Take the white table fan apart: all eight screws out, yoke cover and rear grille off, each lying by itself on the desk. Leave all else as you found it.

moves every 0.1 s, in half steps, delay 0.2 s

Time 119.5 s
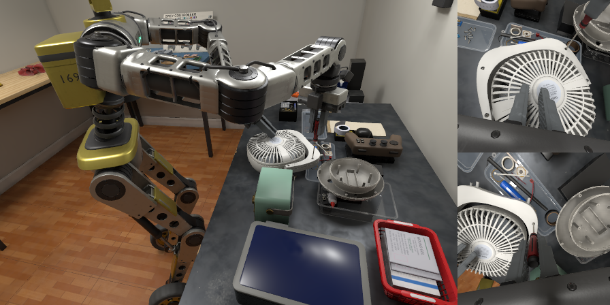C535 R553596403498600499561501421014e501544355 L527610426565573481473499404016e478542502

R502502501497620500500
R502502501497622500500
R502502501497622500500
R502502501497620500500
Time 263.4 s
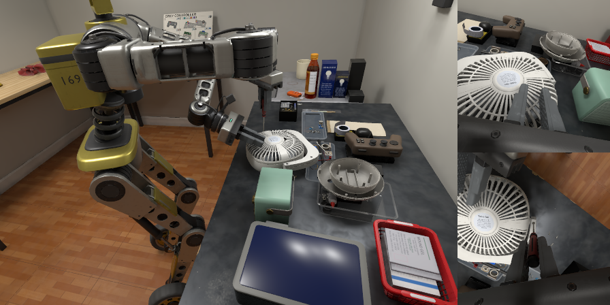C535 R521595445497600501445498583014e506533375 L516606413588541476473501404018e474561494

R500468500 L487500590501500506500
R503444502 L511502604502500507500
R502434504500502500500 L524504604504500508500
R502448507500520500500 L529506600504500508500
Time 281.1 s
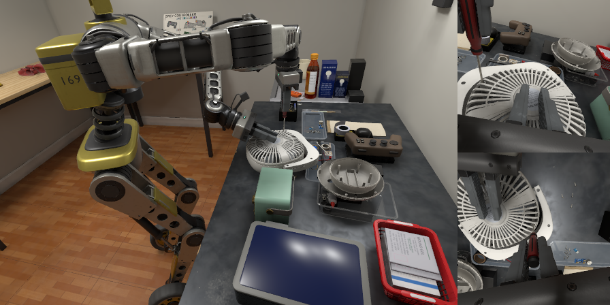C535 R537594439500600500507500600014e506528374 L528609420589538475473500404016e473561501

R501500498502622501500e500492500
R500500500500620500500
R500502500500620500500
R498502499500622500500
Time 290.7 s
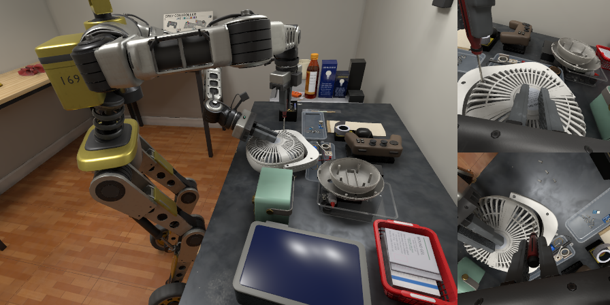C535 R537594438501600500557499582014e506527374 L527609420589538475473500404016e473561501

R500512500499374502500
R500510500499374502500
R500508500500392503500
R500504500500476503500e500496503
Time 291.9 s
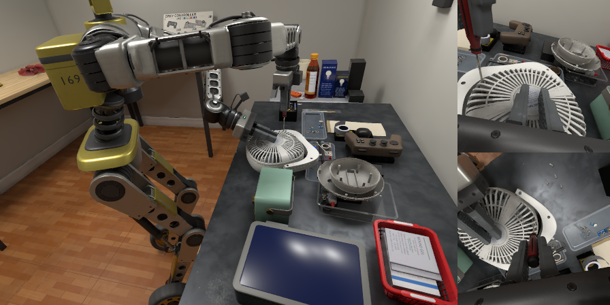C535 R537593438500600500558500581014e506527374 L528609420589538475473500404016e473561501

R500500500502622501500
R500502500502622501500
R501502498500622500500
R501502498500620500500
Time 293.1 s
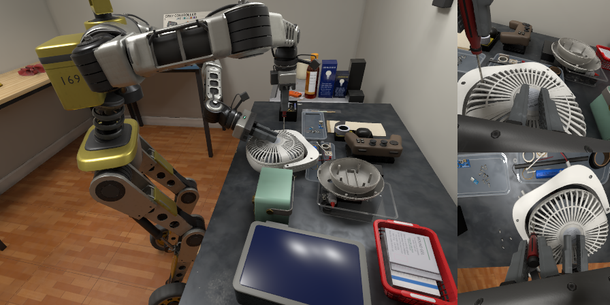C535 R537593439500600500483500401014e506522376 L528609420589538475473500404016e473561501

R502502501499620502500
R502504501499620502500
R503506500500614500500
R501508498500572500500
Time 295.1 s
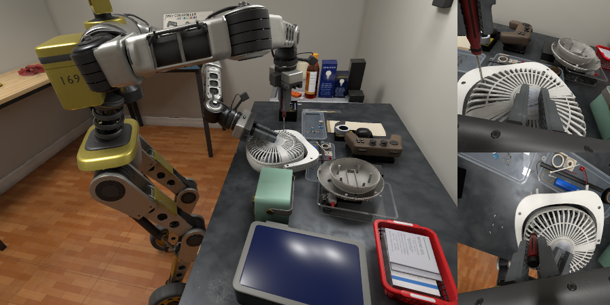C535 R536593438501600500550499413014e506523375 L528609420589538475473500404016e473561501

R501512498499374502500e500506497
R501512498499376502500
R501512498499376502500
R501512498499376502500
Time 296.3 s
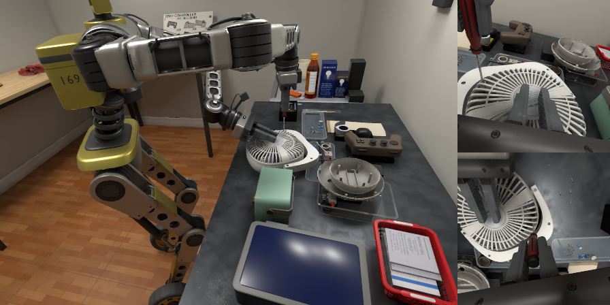C535 R537593439501600500493500600014e506528374 L528609420589538475473500404016e473561501

R500504500500476503500e500502500
R501502498500566503500
R501500498500610503500
R501500498500618503500
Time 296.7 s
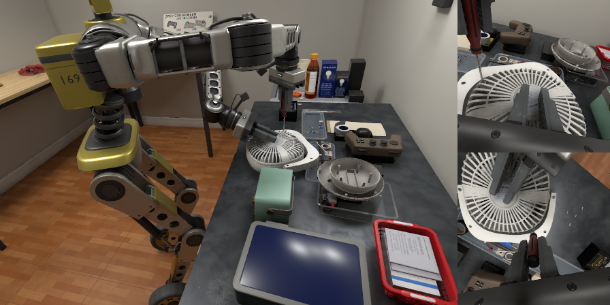C535 R537593439501600500454500589014e506528374 L528609420589538475473500404016e473561501

R501500498502620501500
R501502498500622500500
R501502498500622500500e499488502
R500500500502620501500
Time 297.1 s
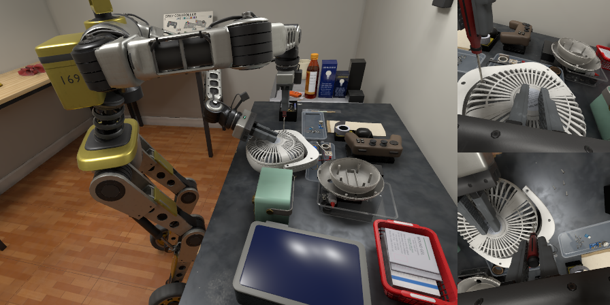C535 R537593438501600500539499592014e506527374 L528609420589538475473500404016e473561500

R500500500502620501500
R500502500500622500500
R500502500500622500500
R500502500500620500500
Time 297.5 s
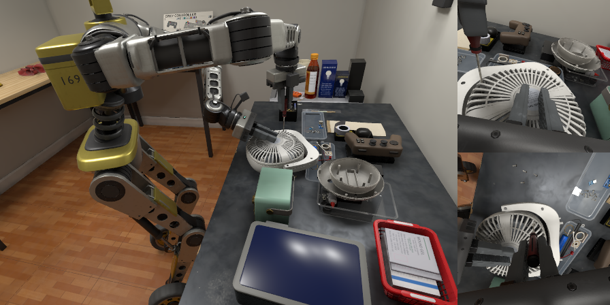C535 R537593438500600500596500527014e506526374 L528609420589538475473500404016e473562501

R500500500502620501500e501490506
R500502500502622501500
R502502501500622500500
R502502501500622500500
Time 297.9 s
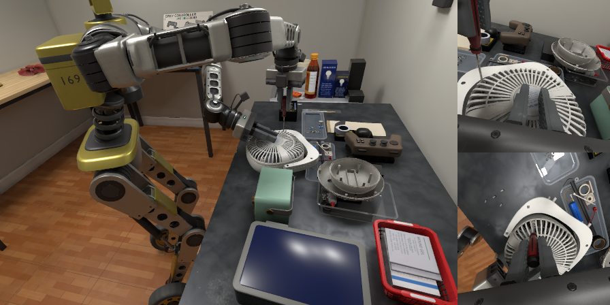C535 R537593438500600500582500442014e506524375 L528609420589538475473500404016e473561501

R502500501500622500500
R502500501500620500500e498486506
R502502501500620500500
R502502501502622501500
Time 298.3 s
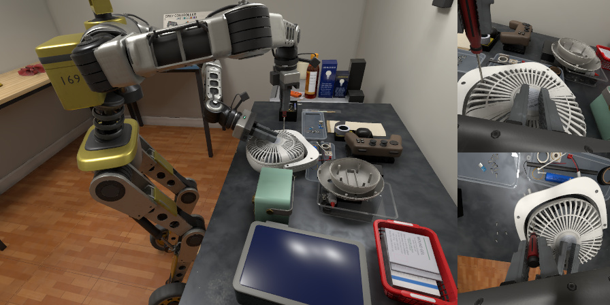C535 R537593439500600500505500400014e506523375 L528609420589538475473500404016e473561501

R502502501502622501500
R503502500499620502500
R502502501499620502500
R503506500500614500500e498486509
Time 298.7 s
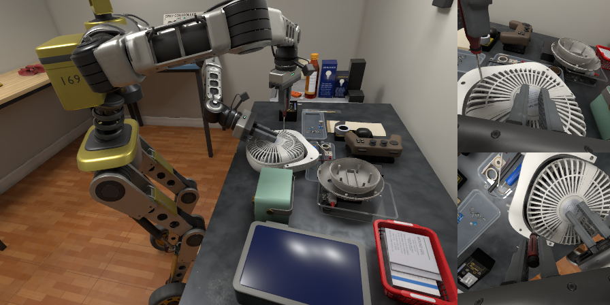C535 R537593439500600500425500434014e506520376 L528609420589538475473500404016e473562501

R501508498500572500500
R500512497
R500512497499504502500
hold
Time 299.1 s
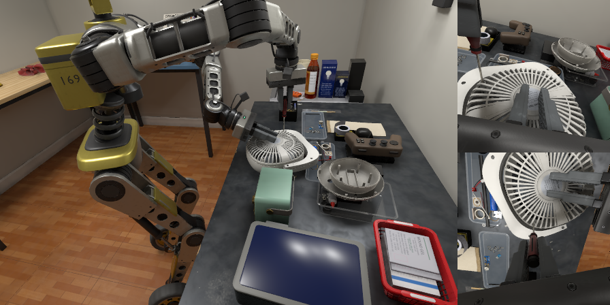C535 R537593439501600500400501492014e505518377 L528609420589538475473500404016e473561501

hold
R500512497499450502500
R500512497499400502500
R498512496499378502500
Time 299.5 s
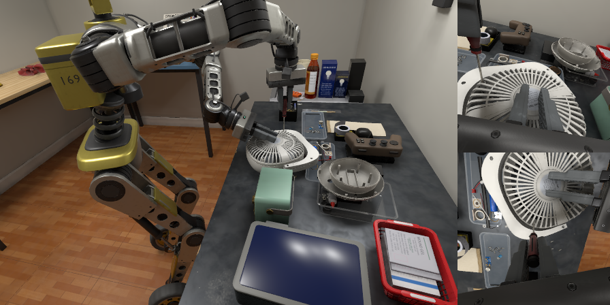C535 R537593439501600500400501493014e505518377 L528609420589538475473500404016e473561501

R498512496499376502500
R500512497499376502500
R500512497499376502500
R500512497499376502500
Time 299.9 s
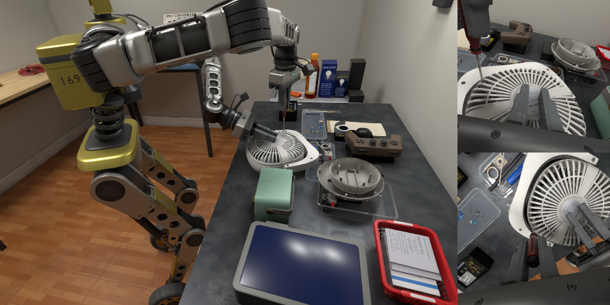C535 R537593439501600500444501417014e506520376 L528609420589538475473500404016e473561501

R501512496499376502500e501510496
R501512496499376502500e501510496
R501512496499376502500e501510496
R502512497499376502500
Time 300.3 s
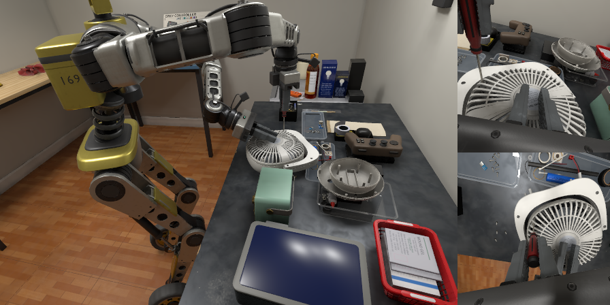C535 R536593439501600500529500404014e506522375 L528609420589538475473500404016e473561501

R502512497499376502500
R501512498499376502500
R501512498499374502500
R501512498499374502500
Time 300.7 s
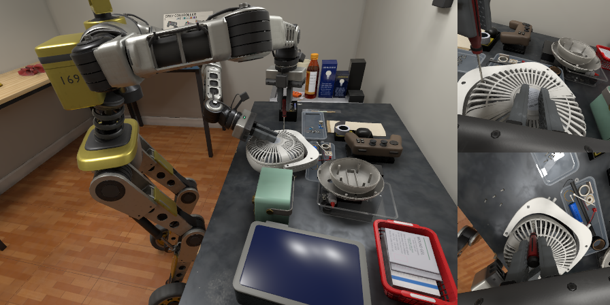C535 R537593438501600500588499453014e506524375 L528609420589538475473500404016e473561501

R501512498499376502500
R501512498499376502500
R501512498500376503500e502508501
R501512498500376503500e502508501
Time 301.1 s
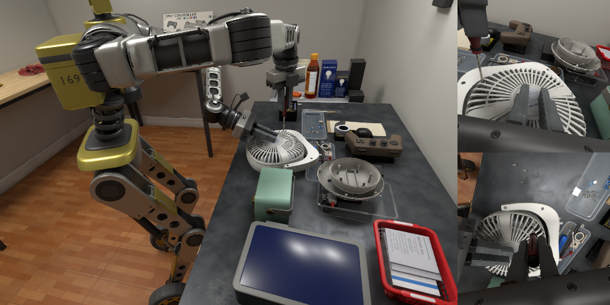C535 R537593438501600500587499550014e506526374 L528609420589538475473500404016e473561501

R500512500499376502500e500506500
R500512500499376502500
R500512500499374502500
R500510500499374502500
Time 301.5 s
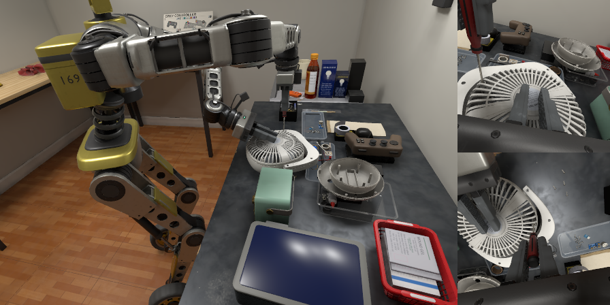C535 R537593439501600501516499599014e506526374 L528609420589538475473500404016e473561501

R500508500499392502500
R500504500499476502500
R503500500499566502500
R501500498500610503500
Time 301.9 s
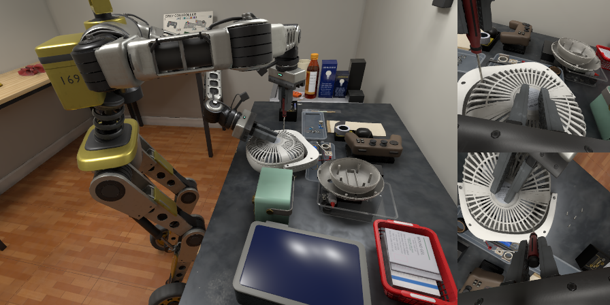C535 R537593439501600501443500582014e506528374 L528609420589538475473500404016e473561501

R501500498502618501500
R501502498500620500500e498490499
R501502498500622500500
R501500498502622501500
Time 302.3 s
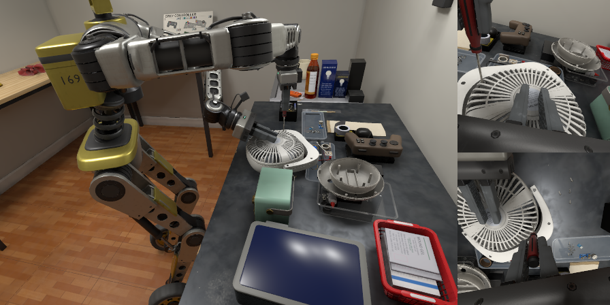C535 R537593439501600500517500599014e506528374 L528609420589538475473500404016e473561501

R501500498502620501500
R500502500500620500500e499490502
R500502500500622500500
R500500500500622500500
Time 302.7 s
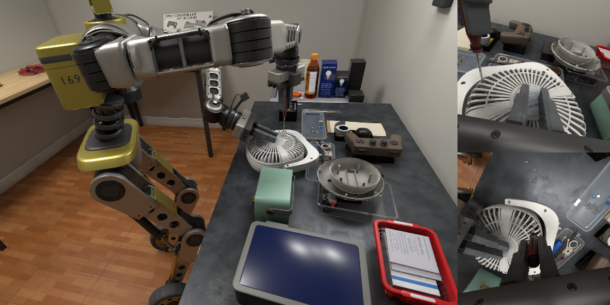C535 R537593438500600500588500548014e506526374 L528609420589538475473500404016e473561501

R500502500502622501500
R500502500502620501500
R500502500500620500500e500486507
R500502500500622500500
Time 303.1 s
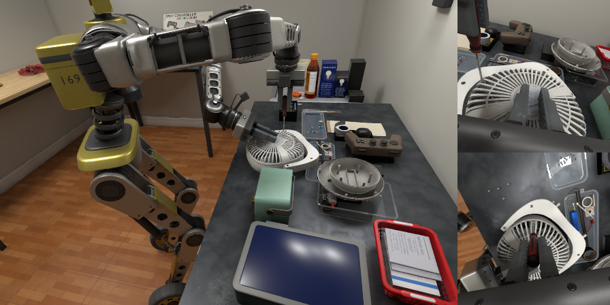C535 R537593438500600500592500461014e506524375 L528609420589538475473500404016e473561501

R502500501500622500500
R502502501500622500500
R502502501500620500500
R502502501502620501500
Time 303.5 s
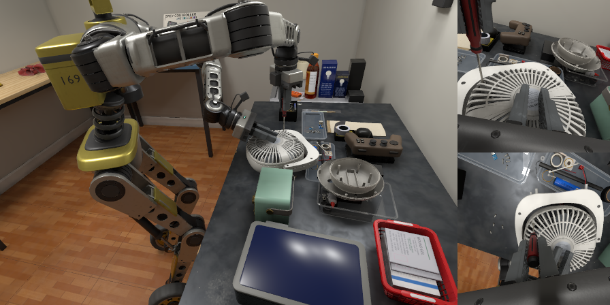C535 R537593438500600500527500404014e506522375 L528609420589538475473500404016e473561501

R502500501502622501500
R502500501499622502500e497482510
R502502501499620502500
R504504501500620500500
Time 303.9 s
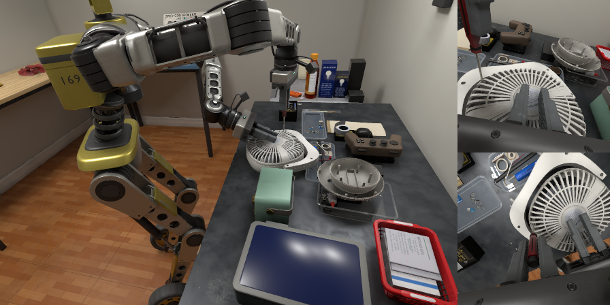C535 R537593439500600500442500419014e506521376 L528609420589538475473500404016e473561501

R503506500500614500500
R501510498500572500500
R501514498500526500500
hold
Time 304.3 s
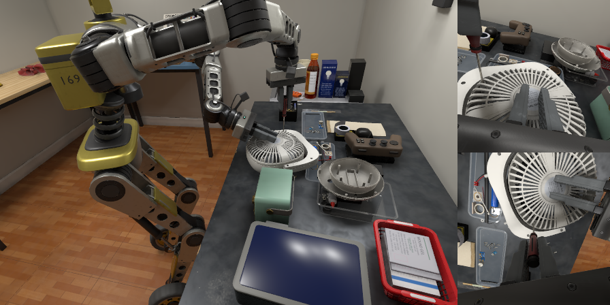C535 R537593439500600500401500488014e505517378 L528609420589538475473500404016e473561501

hold
R503508500
R503502500
hold
R503504500500492500500
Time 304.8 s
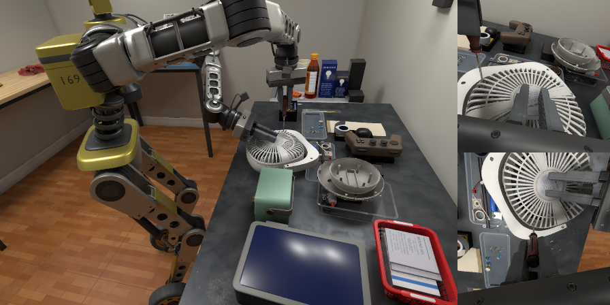C535 R537593439500600500400500493014e505517378 L528609420589538475473500404016e473561501

R500508500500452500500
R498512499500410500500
R500512497500388500500
R500512497499392502500
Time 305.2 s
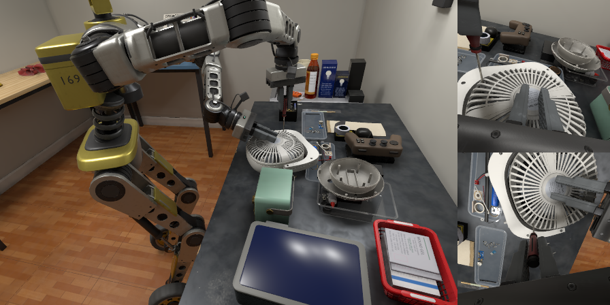C535 R537593439500600500405500470014e505518378 L528609420589538475473500404016e473561501

R500510497499430502500
hold
hold
hold
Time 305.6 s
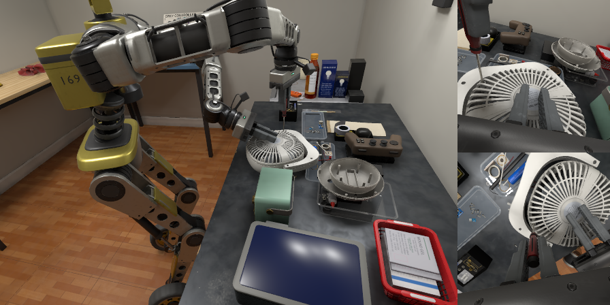C535 R537593439501600500439500421014e506520376 L528609420589538475473500404016e473561501

R500512497499452502500
R498512496499406502500
R498512496499390502500
R500512497499388502500e501508498
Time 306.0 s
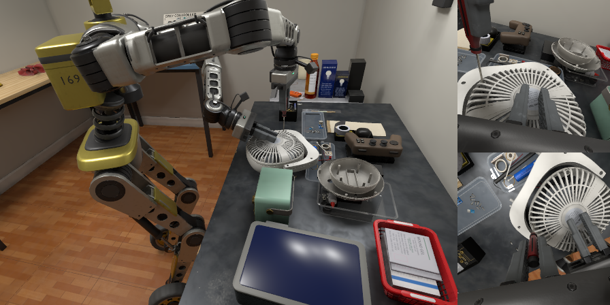C535 R536593439501600500459500409014e506521376 L528609420589538475473500404016e473561501

R501512496499386502500
R501512496499386502500
R501512496499388502500
R501512498499386502500
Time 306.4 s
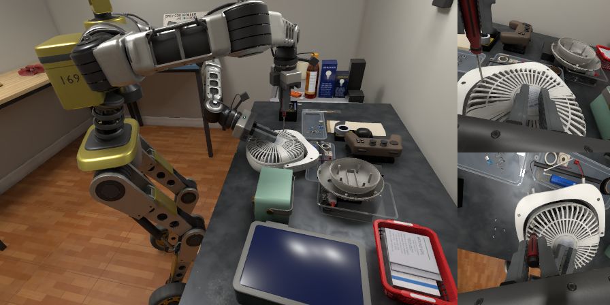C535 R536593438501600500538500407014e506522375 L528609420589538475473500404016e473561500

R501512498499386502500
R501512498499386502500
R501512498499386502500
R501512498499386502500
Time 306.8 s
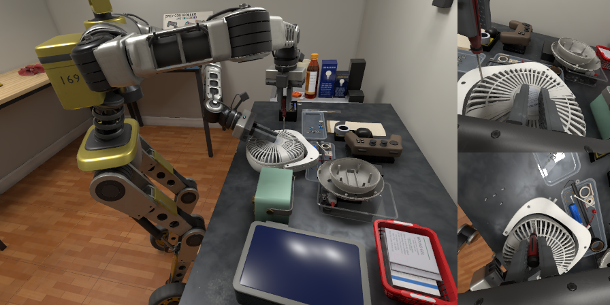C535 R537593438501600500594499465014e506524374 L528609420589538475473500404016e473561500

R501512498499386502500e500504500
R501512498499386502500
R500512500499386502500
R500512500499388502500
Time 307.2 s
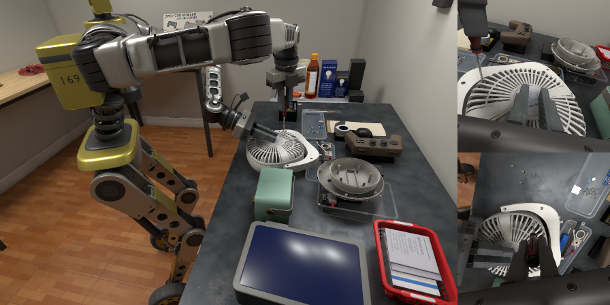C535 R537593438501600500589499545014e506525374 L527609420589538475473500404016e473561501

R500512500499386502500
R500512500499386502500
R500512500498386503500
R500512500498386503500
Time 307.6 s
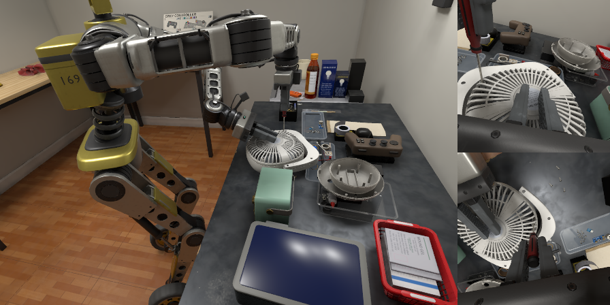C535 R537593438502600500528499596014e506526374 L528609420589538475473500404016e473561501

R498512499499386502500
R498512499499394502500
R498512499499432502500e500502500
hold
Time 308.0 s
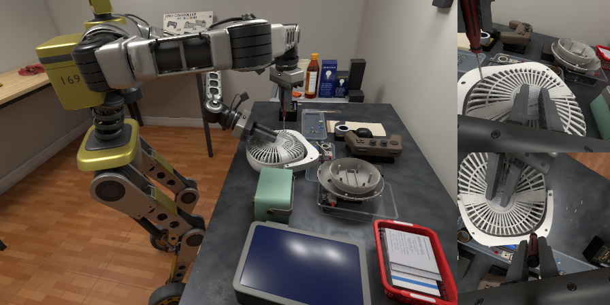C535 R537593439501600501449500586014e506528374 L528609420589538475473500404016e473561501

R498512499498494503500
hold
hold
R500494497 L498496506502500507503
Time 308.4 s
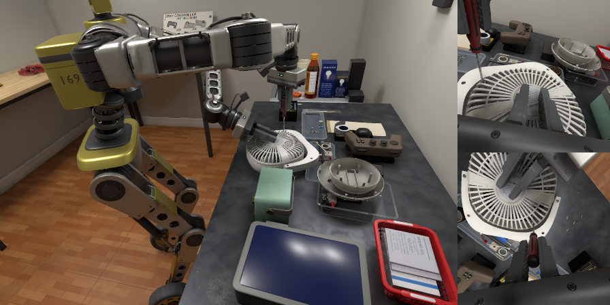C535 R537593439501600500433501574014e506528374 L528609420589538475473500404016e473561500

R501472498 L496476515
R502448501 L493470545502500507500
R499440504500504500500 L482484577503500510500
R494454508500522500500 L477498596503500510500
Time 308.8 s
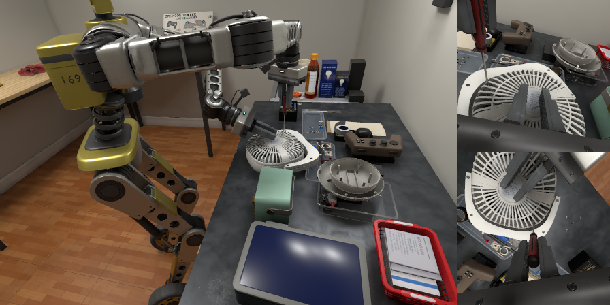C535 R537589439500600500433500574014e506527374 L527606422588541475473500404019e474559502

R490472513500542500500 L478502601503500510500
R484488518500566500500 L478504601503500510500
R480496523500584500500 L478510599503500510500
R479502524500594500500e498488516 L483530585503500510500
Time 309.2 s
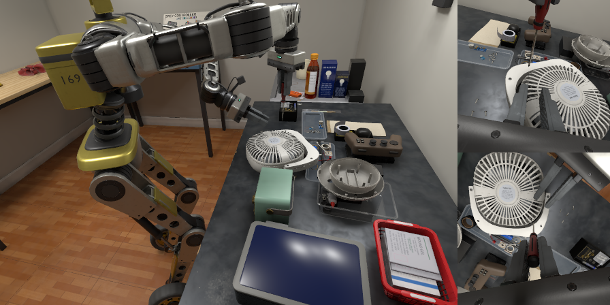C535 R536580441500600500451500587014e506522375 L523605443585548476473500404019e469553520

R478502526500598500500e496484515 L491552568502500507500
R477500527502598501500 L498574539502500504500
R476500525500600500500 L505582514
R476502525500600500500 L507580500e500542480
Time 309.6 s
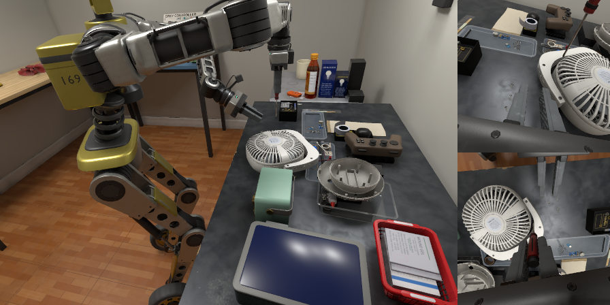C535 R532580445500600500509500600014e506519379 L520611458582553477472500404019e461551535

R477500527501600498500 L507568498
R477500527500600500500 L504540498
R478500526500600500500 L500514500
R478500526500600500500e495484524
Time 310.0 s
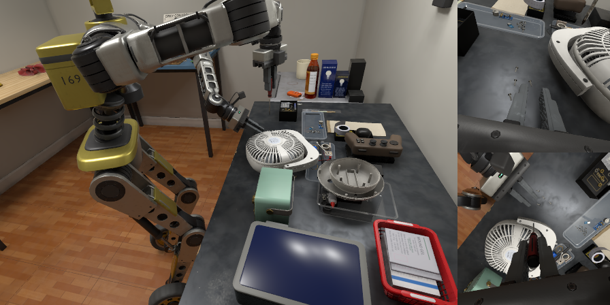C535 R526580452501600500580500561014e505517383 L521629460581553477472500404019e460560532

R476502525500596500500e493482522
R480504523500584500500
R484514518502568501500
R490538513501548498500
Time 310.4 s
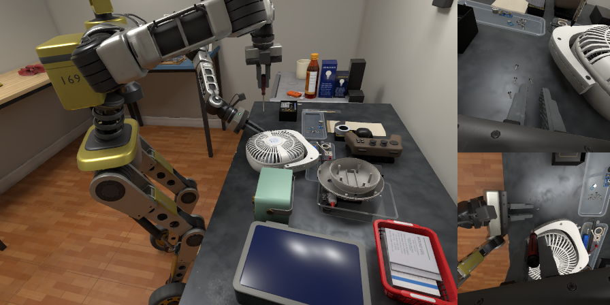C535 R521581457500600499600500494014e504514388 L521629460581553477472500404019e459561531

R494566505500528500500
R498580503500512500500
R502580501
R500568500
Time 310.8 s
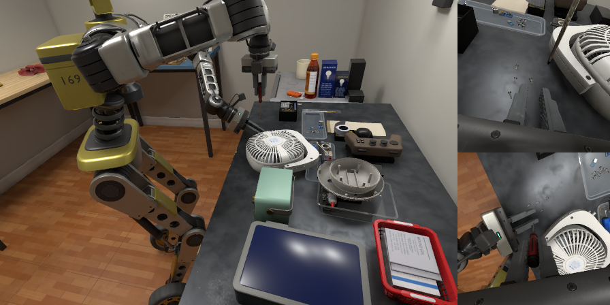C535 R519590460500600499593500464014e504517391 L521629460581553477472500404019e459561531

R500552500
R500528500
R500510500 L500500500500500500481
hold
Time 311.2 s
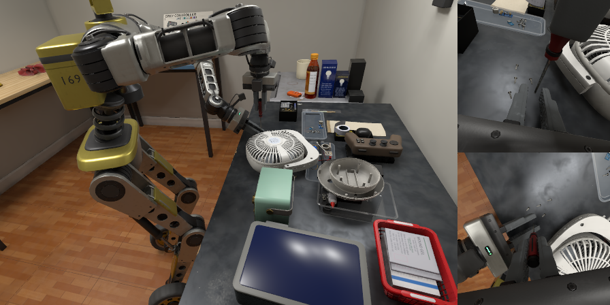C535 R519604460500600500593500463014e505525393 L521629460581553477472500404019e459561531

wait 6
R498498499
hold
hold
hold
L500502500499500502515
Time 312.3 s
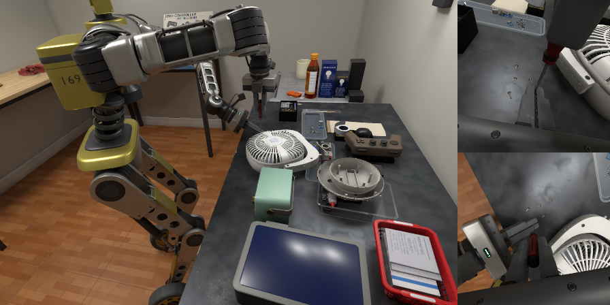C535 R519604460501600500593499463014e505525393 L521629460582553477472500404001e459561531

hold
hold
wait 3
R500484500 L500484500501500498500
R500456500 L497452500499500494500
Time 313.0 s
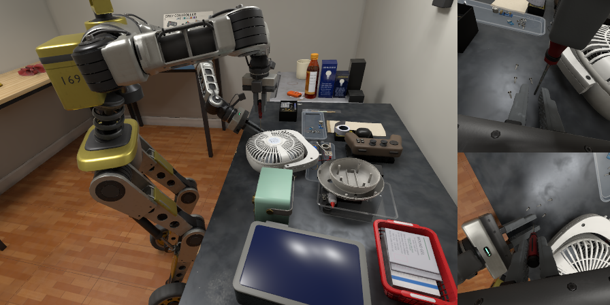C535 R519604460500600500593500463014e505525393 L521629460581553477472500404016e459561531

R500428500500502500500 L496420499497500490500
R500410500 L494400495497500488500
R502416497500512500500 L500408470497500488500
R507440490500530500500 L510440434497500490500
